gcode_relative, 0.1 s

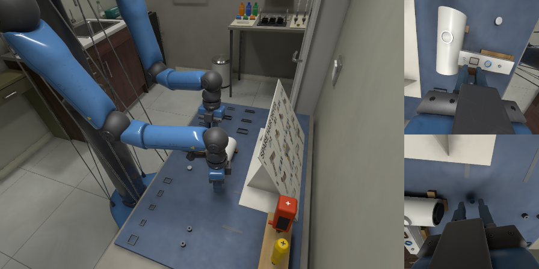R 533 -149 892, 0 0 -100, 25 -97 0, 32. L 445 45 947, 0 -17 -99, -100 -1 0, 19. Base. Camera 691 -586 1566, -31 67 -68, 93 35 -8

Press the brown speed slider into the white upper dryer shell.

T2 G91 G1 X-1.2 Y-3.1 Z-7.2 A-0.1 B0.0 C-0.3 S9.0
